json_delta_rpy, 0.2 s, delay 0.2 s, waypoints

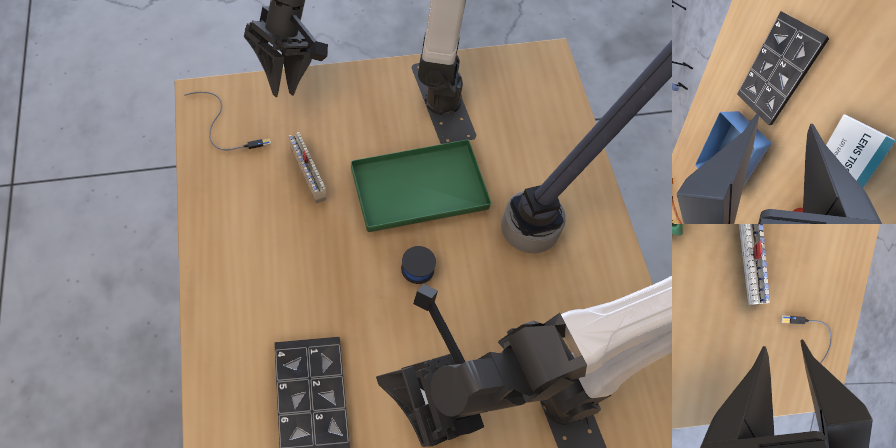R 356 -317 109, 36 35 -86, 86 25 46, 32. L 314 234 133, 59 -22 -78, -80 -22 -55, 48. Camera 455 545 1169, -10 -48 -87, -97 24 -2

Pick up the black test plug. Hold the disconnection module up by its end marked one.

{"right": {"position": {"x": 16.6, "y": 7.4, "z": -4.0}, "rotation": {"roll": -8.2, "pitch": 0.3, "yaw": 13.9}}, "left": {"position": {"x": 0.6, "y": -47.0, "z": -1.0}, "rotation": {"roll": 6.4, "pitch": -0.6, "yaw": -14.4}}}
